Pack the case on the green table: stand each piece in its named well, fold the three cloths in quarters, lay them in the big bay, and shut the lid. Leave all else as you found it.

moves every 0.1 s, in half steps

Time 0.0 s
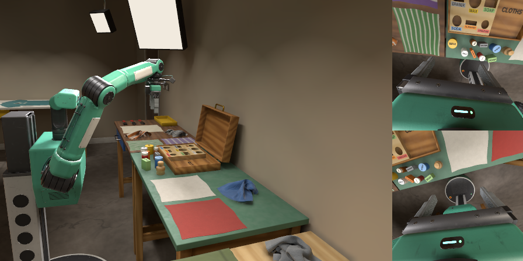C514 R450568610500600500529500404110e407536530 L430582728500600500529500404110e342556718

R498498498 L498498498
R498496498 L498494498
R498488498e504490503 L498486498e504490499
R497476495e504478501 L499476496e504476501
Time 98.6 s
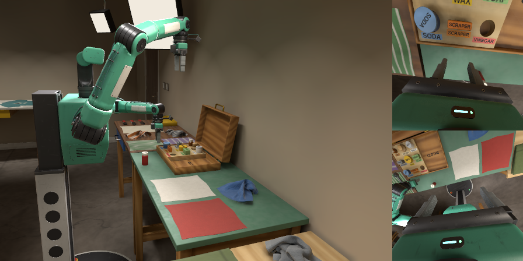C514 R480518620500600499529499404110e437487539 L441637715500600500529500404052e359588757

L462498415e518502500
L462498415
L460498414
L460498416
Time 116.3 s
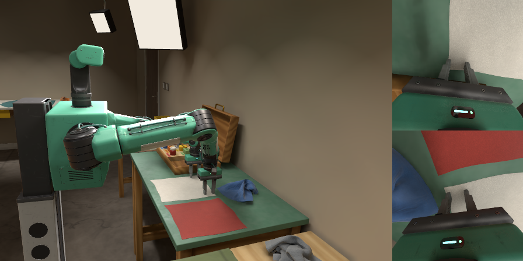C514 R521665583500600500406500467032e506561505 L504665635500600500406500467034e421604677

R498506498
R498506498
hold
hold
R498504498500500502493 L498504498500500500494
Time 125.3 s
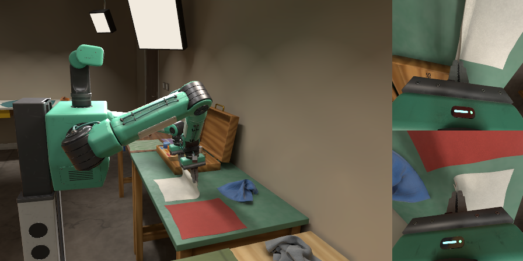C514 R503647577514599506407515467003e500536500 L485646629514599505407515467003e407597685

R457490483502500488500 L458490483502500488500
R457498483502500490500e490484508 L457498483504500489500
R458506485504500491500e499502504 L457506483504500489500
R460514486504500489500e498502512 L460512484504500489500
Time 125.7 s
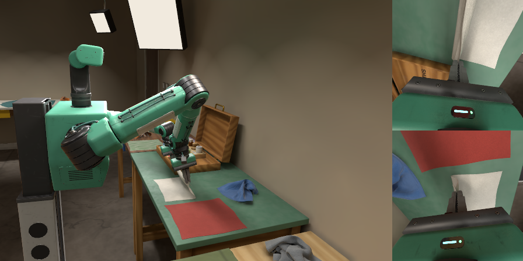C514 R495647574521597508408522467003e497531501 L477646626522597508408523468003e400597687

R460520484504500489500 L462518484504500489500
R462522486504500489500 L462522486504500491500
R462524486504500489500 L462526486504500491500
R464526487504500491500 L464526487504500491500
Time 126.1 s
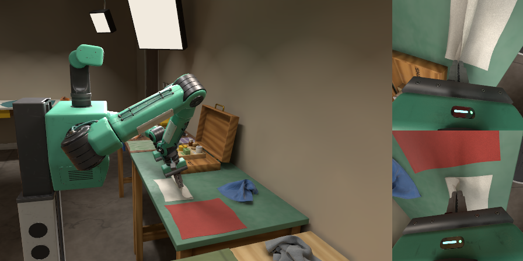C514 R486653571530595511411532468003e495531507 L468652623530595511411532468003e394599688

R466530487502500492500 L466528487502500492500
R466532487501500494500e511536518 L466532485501500494500
R470530488e522550504 L470530488503500496500e485506501
R476528489503500496500e520546504 L474528489503500496500
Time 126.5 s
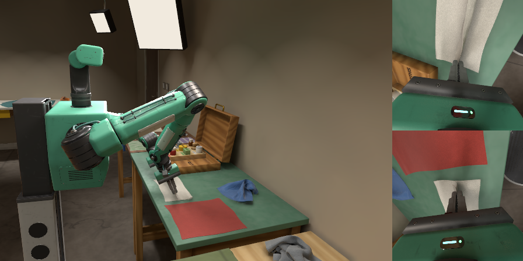C514 R480660569533593512412536469003e496537511 L462659621534593512412536469003e389601689

R480524490e508532512 L480524490
R483520492 L483518492500500498500
R489512496500500498500 L488510498
R493506494 L491508496
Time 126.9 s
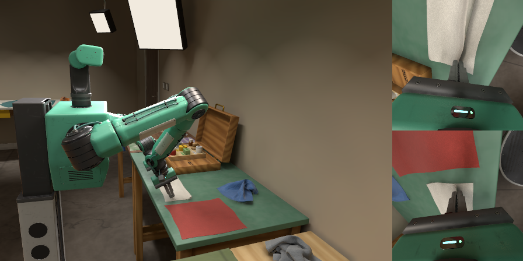C514 R477663568535593513413537469003e497543513 L459662620535593512413537469003e387602688

R495502495
hold
hold
hold
R498496500500500500509 L500496498500500498510
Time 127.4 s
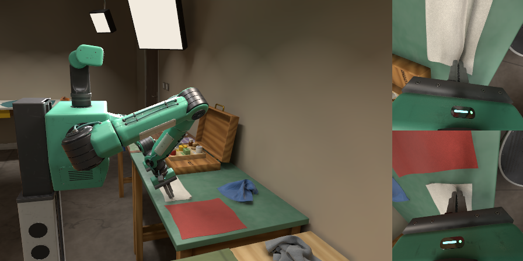C514 R476664567535593513413537469003e498543513 L459663620535593512413537469003e387603688

R498494498500500500521 L498494498500500498522
R498492498 L496490497
R496488497500500500517 L495488497500500502516
R493482496499500504500 L493482496499500504500
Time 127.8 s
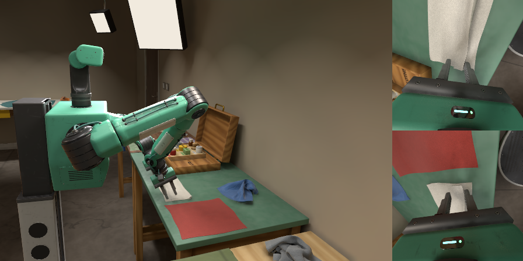C514 R476662567535593513413537469041e497542513 L458662619535593512413537469041e387602689

R493478494496500507500 L493478496498500508500
R493470494495500513500 L493470494495500513500
R493464494494500517500 L495462495494500519500
R497460495493500523500 L496458497493500523500
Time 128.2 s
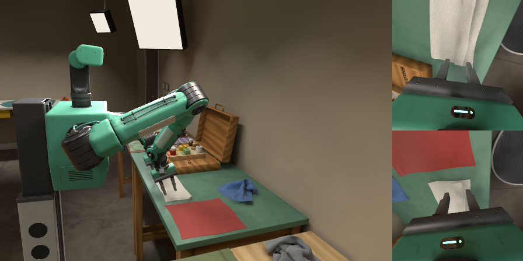C514 R475657567526596509410528468041e497537507 L457656619526596509410528468040e389599689

R498456498490500527500e507480455 L498456498490500527500
R498454498490500531500e512490453 L498454498490500529500
R498458500490500529500 L499458496490500529500
R498470498494500521500 L499468496494500521500
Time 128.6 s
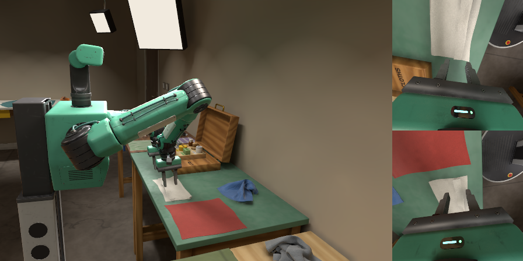C514 R475647567506600502406507466041e500534498 L457647619506600502406507467040e394595689

R498482498495500513500 L498480498495500513500
R496490497498500508500 L498490500
hold
L498498498
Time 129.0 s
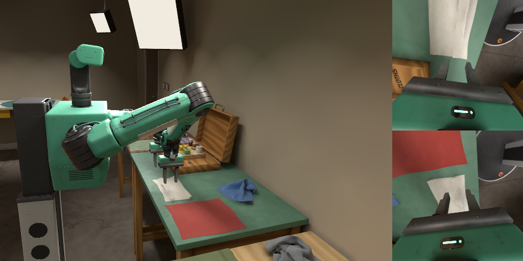C514 R475645567499600500406499466041e501536494 L457644619500600500406500467040e396595689

L499498496
hold
hold
R498500498 L498500498
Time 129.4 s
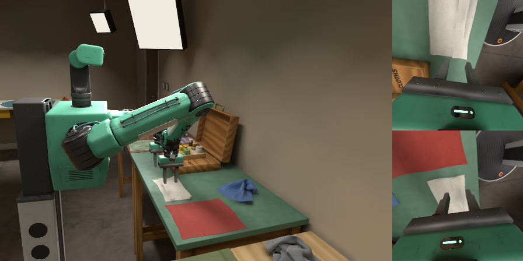C514 R475645567499600500406500466041e501536494 L457644619501600500406501467040e396595689

hold
R498500498
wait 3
R504504501500500498460 L503504496500500500460
R507510504 L509508496
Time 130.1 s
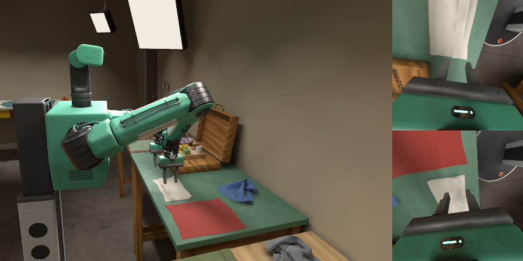C514 R475645567499600500406500466041e501537495 L457645619501600500406501467040e396595689

R513516505 L515514495
R517520506 L519518496
R517522508 L521520496
R516522509 L521520496
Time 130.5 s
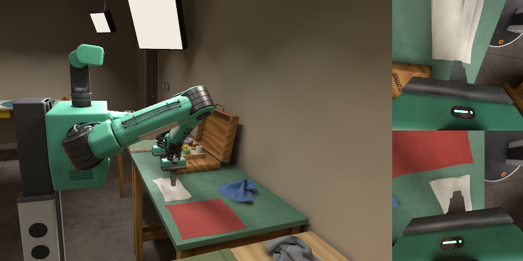C514 R478650569500600500406500466000e503540497 L461649618500600500406500467000e399597687

R516520509500500500500 L521522496
R517520508 L520522494
R515524505 L517522495
R511526504 L515524497
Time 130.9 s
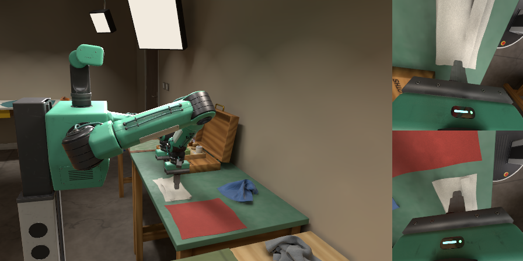C514 R482655571500600500406500466000e504545498 L466654618500600500406500467000e402600686

R507528504 L509526496
R504528503 L505528497
R500528500e501518515 L502528498
R498528498 L498528498
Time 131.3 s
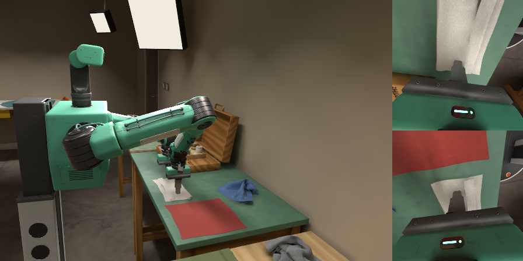C514 R483661572500600500406500466000e504549501 L467660618500600500406500467000e403603685

R489520494 L489522496
R479512492 L479514492e496500501
R472506488 L474504489
R470500488 L470498488
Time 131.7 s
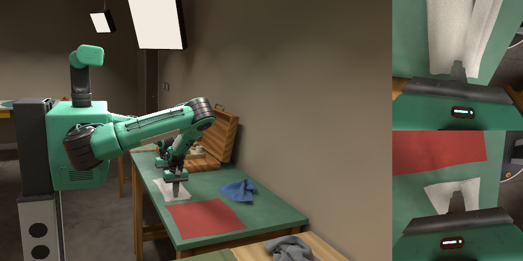C514 R480665571500600500406500466000e504550503 L464664617501600500406500467000e402604685

R470498488 L470498488
R470498488 L470498488
R470498488 L468498487
R468496487 L468496487
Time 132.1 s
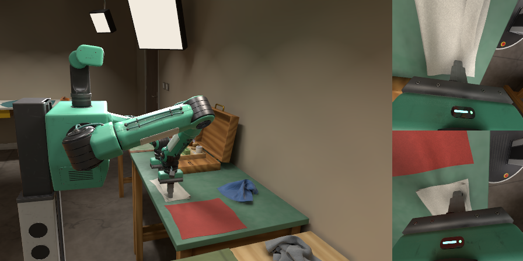C514 R474665568500600500406500466000e503549504 L458664614501600500406501467000e399604686

R468494487e494492511 L470494488
R470492488e494490509 L472492488
R479484492e496486501 L477484491
R487474495 L485474493
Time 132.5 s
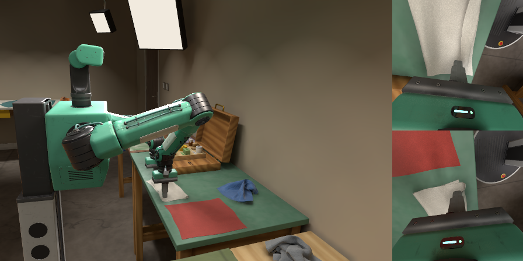C514 R468663566500600500406500466000e502546505 L452662612501600500406501467000e397603687

R493468496 L493468494
R493466496 L495466495
R495466497 L495466497
R495468497 L496466497
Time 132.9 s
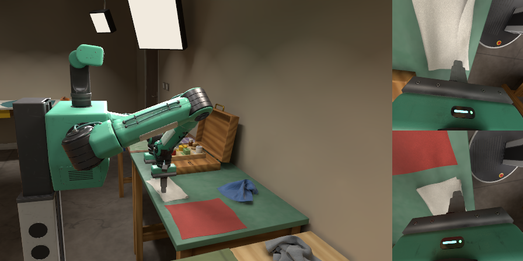C514 R467656566500600500406500466000e501541503 L451656612501600500406501467000e397601687

R495468497 L496468497
R495470495 L495470497
R497478495 L495478497
R496486497 L496484497
